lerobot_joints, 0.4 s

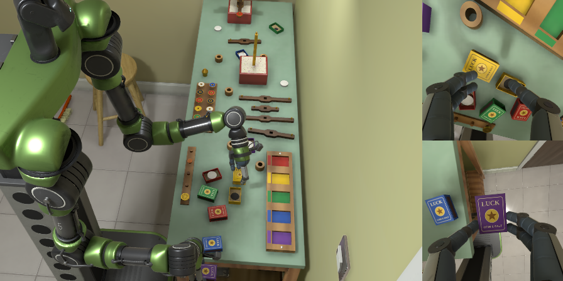R joints 10 -14 124 42 -103 89, 397 -198 837, 18 0 -98, -1 -100 0, 43, tips 0 -30 145, 12 30 147, -12 30 146. L joints 7 4 103 42 -93 113, 507 192 825, 0 -6 -100, 38 -92 5, 54, tips 0 37 146, 12 -34 147, -12 -34 147. Torso joints 610. Base. Camera 477 -828 2259, -5 63 -77, 100 7 0
{"right_j1.pos": 9.8, "right_j2.pos": -14.3, "right_j3.pos": 123.6, "right_j4.pos": 42.4, "right_j5.pos": -102.7, "right_j6.pos": 89.4, "right_grip.pos": 34, "right_thumb_x.pos": 0.0, "right_thumb_y.pos": -30.4, "right_thumb_z.pos": 145.1, "right_index_x.pos": 11.5, "right_index_y.pos": 30.1, "right_index_z.pos": 146.6, "right_middle_x.pos": -11.5, "right_middle_y.pos": 30.0, "right_middle_z.pos": 146.4, "left_j1.pos": 7.2, "left_j2.pos": 3.9, "left_j3.pos": 103.3, "left_j4.pos": 41.7, "left_j5.pos": -93.4, "left_j6.pos": 113.3, "left_grip.pos": 42, "left_thumb_x.pos": 0.0, "left_thumb_y.pos": 36.6, "left_thumb_z.pos": 145.8, "left_index_x.pos": 11.5, "left_index_y.pos": -34.2, "left_index_z.pos": 146.9, "left_middle_x.pos": -11.5, "left_middle_y.pos": -33.8, "left_middle_z.pos": 147.1, "t1.pos": 609.6, "forward.pos": 0.0, "left.pos": 0.0, "turn_left.pos": 0.0}

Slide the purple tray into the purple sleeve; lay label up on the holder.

{"right_j1.pos": 9.8, "right_j2.pos": -14.2, "right_j3.pos": 123.6, "right_j4.pos": 42.4, "right_j5.pos": -102.6, "right_j6.pos": 89.5, "right_grip.pos": 23, "right_thumb_x.pos": 0.0, "right_thumb_y.pos": -21.4, "right_thumb_z.pos": 142.7, "right_index_x.pos": 11.5, "right_index_y.pos": 22.9, "right_index_z.pos": 145.4, "right_middle_x.pos": -11.5, "right_middle_y.pos": 22.4, "right_middle_z.pos": 145.4, "left_j1.pos": 20.3, "left_j2.pos": 4.3, "left_j3.pos": 102.7, "left_j4.pos": 38.1, "left_j5.pos": -81.4, "left_j6.pos": 133.8, "left_grip.pos": 39, "left_thumb_x.pos": 0.0, "left_thumb_y.pos": 34.6, "left_thumb_z.pos": 145.8, "left_index_x.pos": 11.5, "left_index_y.pos": -33.1, "left_index_z.pos": 146.8, "left_middle_x.pos": -11.5, "left_middle_y.pos": -32.8, "left_middle_z.pos": 147.1, "t1.pos": 609.6, "forward.pos": 0.0, "left.pos": -0.1, "turn_left.pos": 0.0}
